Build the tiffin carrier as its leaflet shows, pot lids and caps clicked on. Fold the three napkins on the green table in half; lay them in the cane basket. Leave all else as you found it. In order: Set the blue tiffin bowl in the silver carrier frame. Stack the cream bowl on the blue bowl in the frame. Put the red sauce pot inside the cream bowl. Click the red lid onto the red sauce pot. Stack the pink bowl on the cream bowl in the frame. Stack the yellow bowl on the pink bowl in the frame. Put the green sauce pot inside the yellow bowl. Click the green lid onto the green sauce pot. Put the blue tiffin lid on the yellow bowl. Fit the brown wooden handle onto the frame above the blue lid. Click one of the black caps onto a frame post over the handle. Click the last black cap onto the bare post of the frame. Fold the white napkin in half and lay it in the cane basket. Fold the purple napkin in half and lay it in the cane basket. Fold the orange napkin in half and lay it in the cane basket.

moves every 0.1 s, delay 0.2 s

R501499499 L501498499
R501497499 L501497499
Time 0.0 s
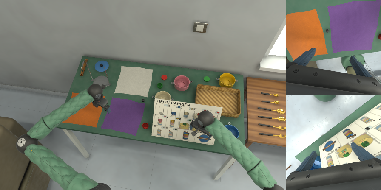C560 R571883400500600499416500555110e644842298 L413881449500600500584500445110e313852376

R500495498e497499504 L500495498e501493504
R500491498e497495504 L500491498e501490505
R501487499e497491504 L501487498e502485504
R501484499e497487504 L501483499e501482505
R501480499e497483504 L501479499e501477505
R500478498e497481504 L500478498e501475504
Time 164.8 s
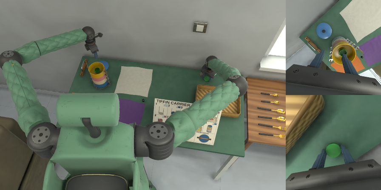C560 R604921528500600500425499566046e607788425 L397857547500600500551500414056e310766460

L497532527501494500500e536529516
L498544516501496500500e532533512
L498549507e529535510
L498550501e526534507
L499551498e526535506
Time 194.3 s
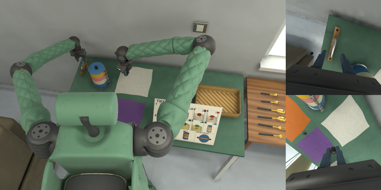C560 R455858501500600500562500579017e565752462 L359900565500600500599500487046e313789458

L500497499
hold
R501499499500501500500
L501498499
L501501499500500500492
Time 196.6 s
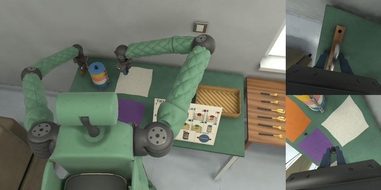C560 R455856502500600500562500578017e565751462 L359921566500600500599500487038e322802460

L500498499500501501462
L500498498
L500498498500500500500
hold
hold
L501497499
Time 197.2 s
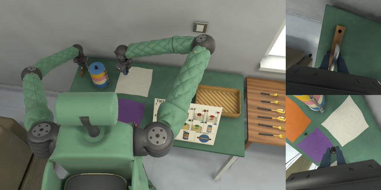C560 R455856502500600500562500578017e565751462 L359921565500600500599500487021e323802460

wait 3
L501490498
L501482498
L501472499
L501465499500501500500e502488505
L501459498500506500500e499484505
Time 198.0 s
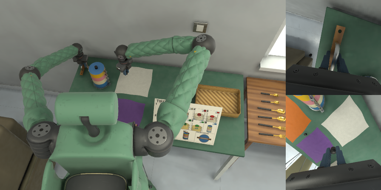C560 R455856502500600500562500578017e565751462 L359918566500600500599500487021e321800459

L503457497500512500500e498484504
L504460496500516500500e499487503
L505464496500518500500e501489503
L504467495499519501500e503491503
L504468495500519500500e503491505
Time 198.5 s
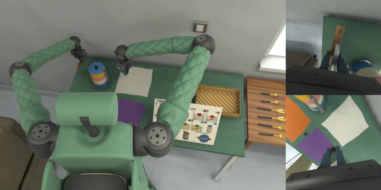C560 R455856501500600500562500578017e565751462 L360897565500600501595500469021e313789458

L505467495500519500500
L504466495500519500500
L504467495500518500500
L505468496500518500500
L505468496500518500500
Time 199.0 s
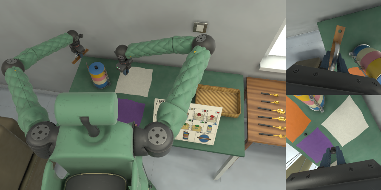C560 R455856501500600500562500578017e565751462 L362881563500600500578500438021e307779456

L505468495499518500500e505490504
L504467495500518500500e505487505
L505468495500518501500
L509472491500519500500
L514480486500519500500
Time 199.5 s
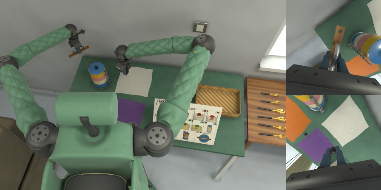C560 R455856502500600500562500578017e565751462 L364864561500600501553500415021e303771454

L520488480500519500500
L526494476500518500500
L529498473500518500500e507503506
Re495504502 L529498472500519500500e508501505
L529498472499519500500e508502506
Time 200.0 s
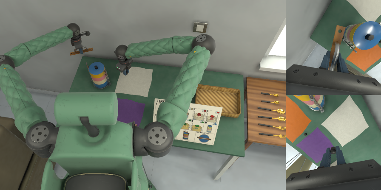C560 R455856501500600500562500578017e565751462 L373858552500600501521501402021e300767452

L528496473500518500500
L528500472500518500500
L528499473500518500500
L527501475499516500500
L524504477500514500500e513505510
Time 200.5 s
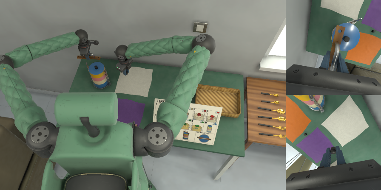C560 R455856501500600500562500578017e565751462 L388858537500600501487501401021e299766452

L519507482500509500500
L514507487500505500500
L507504493
L502500496
hold
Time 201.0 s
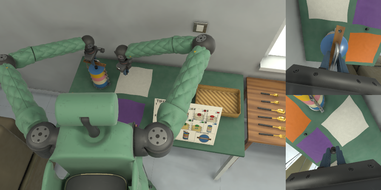C560 R455856502500600500562500578017e565751462 L398861528500600500469500405021e301767453

hold
hold
hold
L501499499
hold
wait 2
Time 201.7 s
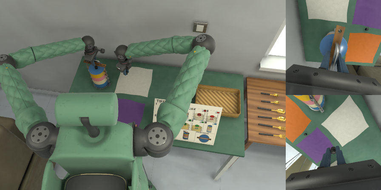C560 R455856501500600500562500578017e565751462 L397861528500600500469500405021e301767453

L501499498
L501501499
L501503499
L501503499
L501503499
L501503499
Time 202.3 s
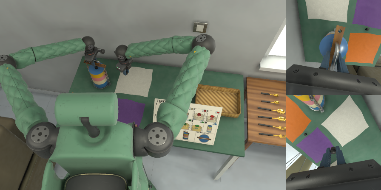C560 R455856501500600500562500578017e565751462 L397863528500600500469500405021e301768453

L501504499
L501503499
L501502499
L501501499
hold
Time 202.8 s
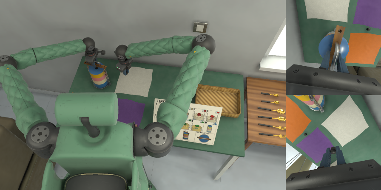C560 R455856501500600500562500578017e565751462 L398865528500600500469500405021e302769454

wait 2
L501499498
L501500498
L501502499
L501503499
L501503499
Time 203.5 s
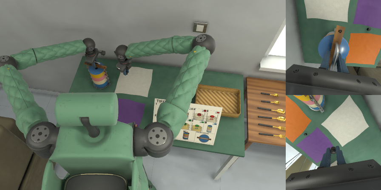C560 R455856501500600500562500578017e565751462 L398866528500600500469500405021e302770454

L501503499
L501502498
L501501498
hold
hold
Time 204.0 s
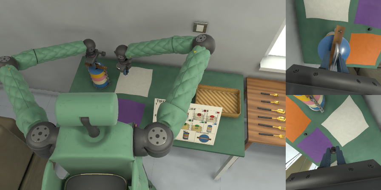C560 R455856501500600500562500578017e565751462 L398869528500600500469500405021e302771454

L501500499500500500519
L501498498
hold
L501498499
hold
hold
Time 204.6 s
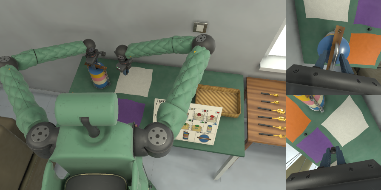C560 R455856502500600500562500578017e564751462 L398869528500600500469500405040e302771454

hold
L501490498e508498506
L501481499e505494504
L501470499e502490502
L501461498e502488502
L501453495e499482500
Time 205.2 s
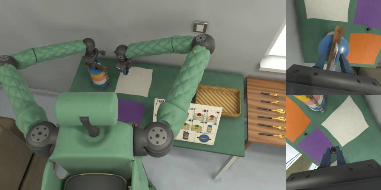C560 R455856502500600500562500578017e564750462 L398865528500600500469500405040e302769454

L500452489e496482497
L499473472e490492492
L498495456e487501489
L497511446e485508487
L496513446e484510486
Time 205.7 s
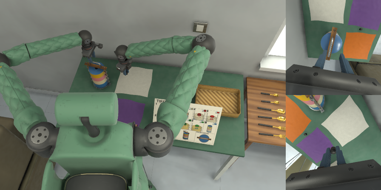C560 R455856501500600500562500578017e564751462 L397845522500600501469501405040e296759450

L496514446e485509486
L498517447e488510488
L505525454
R501498499 L511535465
R496498502 L516542473
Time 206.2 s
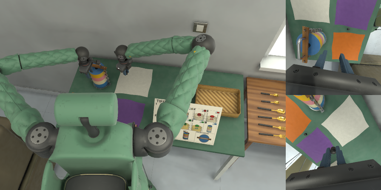C560 R455856501500600500562500578017e565751462 L394853494500600501469501405040e285762440

R490498505 L517545477e515526513
R482497508 L517546478e517525514
R475496511 L517546478
R469495513 L518547477
R465494515 L518545478
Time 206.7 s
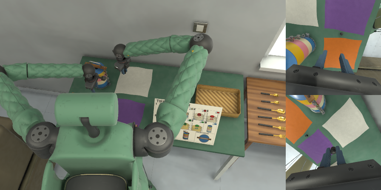C560 R450856504500600500562500578017e560751464 L401875480500600500469500405040e289774443

R465494516 L516540480e519527511
R466494517 L514534483
R465494516 L511526487
R465495516e459509511 L508518490
R469498514e462509509 L504508495
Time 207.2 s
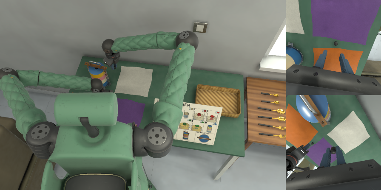C560 R432854513501600499562500578017e543753471 L409899469500600500469500405040e298789448

R472499513e466509507
R480501509 L501499498
R487499506
R495499502
hold
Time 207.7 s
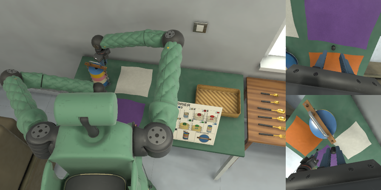C560 R416854521500600499562500578017e527755475 L411904467500600500469500405040e300792448

R501499499
hold
L500499499500500500494
R501500499 L500502499
R501502499 L500507499
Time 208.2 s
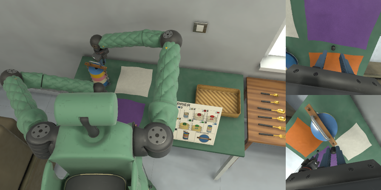C560 R414854522500600500562500578017e525755476 L411904467500600500469500405040e300793448

R501505499 L501512499
R501507498 L501516499
R502509498 L500518499
R502509499 L500518499
R501508499 L500517499
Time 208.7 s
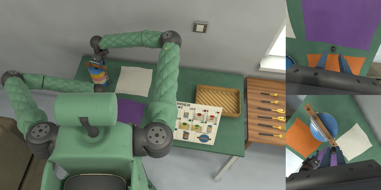C560 R414856522500600500562500578017e524757476 L411909467500600500469500405034e301796448

R501507498 L500517499e508509503
R501508498 L501514499
R501508499 L502509499
R501506499
R501504498
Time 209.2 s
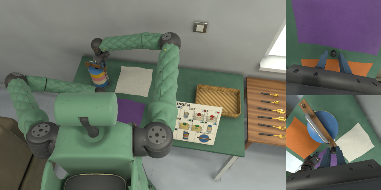C560 R414862522500600500562500578017e524760476 L411919467500600500469500405034e303800448

hold
hold
R501498499
L501499499
hold
hold
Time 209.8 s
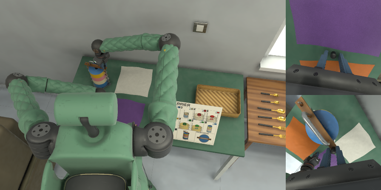C560 R414864522500600500562500578017e523761476 L411920467500600500469500405034e304801448

hold
R502498498
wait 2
R502499498 L501499499500500500466
R502500498
R501501499
R501502499
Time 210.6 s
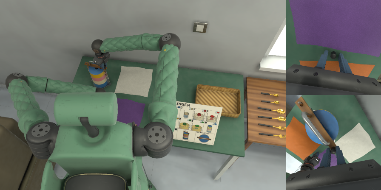C560 R414864522500600500562500578017e524761476 L411920467501600500469500405034e304801448

R502501498
R502502498
R502503498
R501504498
R501505498
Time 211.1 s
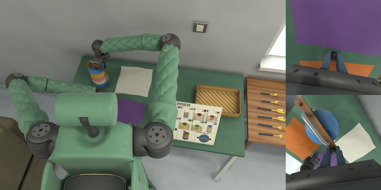C560 R414865522500600500562500578017e524762476 L411920467501600500469500405017e304801448

hold
hold
R502506498
R502507498
hold
R502508498
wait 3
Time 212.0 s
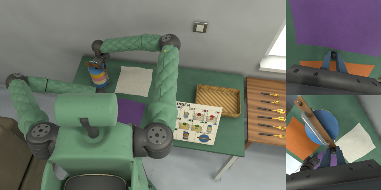C560 R414865522500600500562500578017e523762476 L411920467501600500469500405017e304801448

hold
R502505498
R502504498
R501503498
R501501498
R502499498
R502498498
R502497498
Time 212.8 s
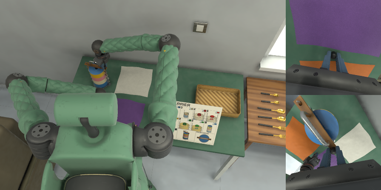C560 R414865522500600500562500578017e523762476 L411920467501600500469500405017e304801448

R501496498
hold
hold
hold
R502496499
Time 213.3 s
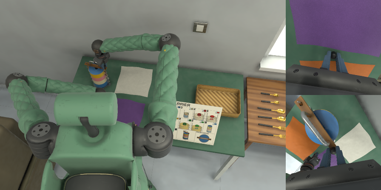C560 R414865522500600500562500578017e524762476 L411920467501600500469500405017e304801448

R502494498
R501494498
R501494498
hold
hold
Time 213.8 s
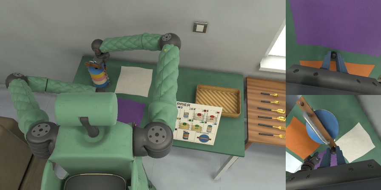C560 R415863521500600500562500578017e524761476 L411920467501600500469500405017e304801448

hold
R501500499
R501501499
R501502499
R501503499
R501504499
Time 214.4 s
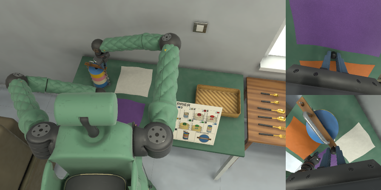C560 R415863521500600500562500578017e524761476 L411920467501600500469500405017e304801448

R501504498
R501504498
R502503498
R502504498
R502505498
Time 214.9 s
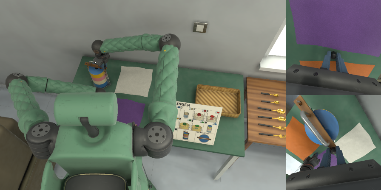C560 R414865522500600500562500578017e524762476 L411920467501600500469500405017e304801448

hold
hold
R501504498
R501502498
R502500498
R502499498
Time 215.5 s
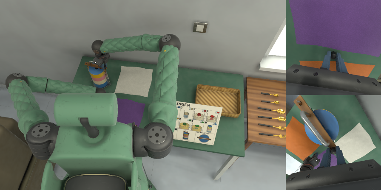C560 R414865522500600500562500578017e523763476 L411920467501600500469500405017e304801448

hold
hold
R502499498500500500510
hold
hold
hold
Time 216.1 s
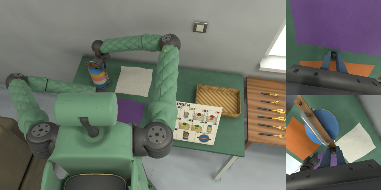C560 R415865522500600500562500578017e524762476 L411920467501600500469500405017e304801448

hold
hold
R500495499
R500491499
R501487499
R502487498
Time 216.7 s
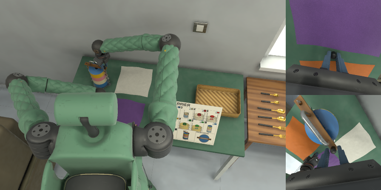C560 R415865522500600500562500578027e524762476 L411920467501600500469500405017e304801448

R501489498
R501494499
hold
hold
hold
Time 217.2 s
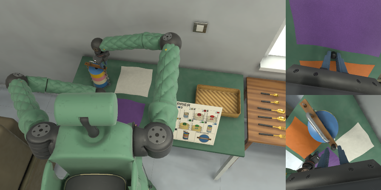C560 R415860521500600500562500578027e525760476 L411920467501600500469500405017e304801448

R501499499500500500473
hold
R501498498
hold
hold
hold
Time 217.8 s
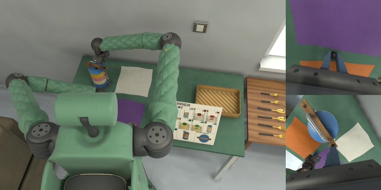C560 R415860521500600500562500578000e525760476 L411920467501600500469500405017e304801448

R501499499
R501500499
R501501499
R501501499
R501502498
R501502498
R502502498e495507501
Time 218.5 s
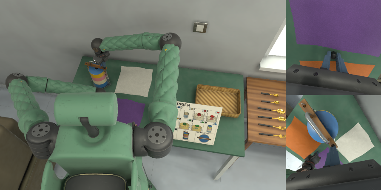C560 R415861522500600500562500578000e524760476 L411920467501600500469500405017e304801448

R502503499e495507501
R502504499e494508501
R502504499500500500500e494508501
hold
hold
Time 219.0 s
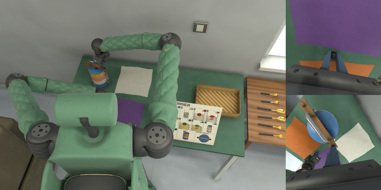C560 R415861521500600500562500578000e524760476 L411920467501600500469500405017e304801448

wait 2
R502505498
R502506498
R502508498
R502509498
R502510498
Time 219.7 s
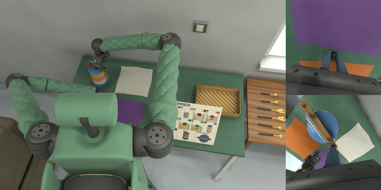C560 R415862522500600500562500578000e524760476 L411920467501600500469500405017e304801448

R502511498
hold
hold
R501512498
hold
R501513498
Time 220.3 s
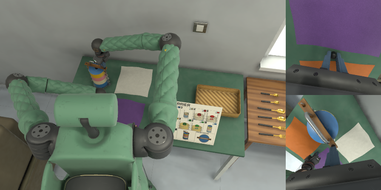C560 R415862521500600500562500578000e524760476 L411920467501600500469500405017e304801448

R502514498
hold
hold
R501515498
R501516498
R501517498
R501518498
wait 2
R502517498
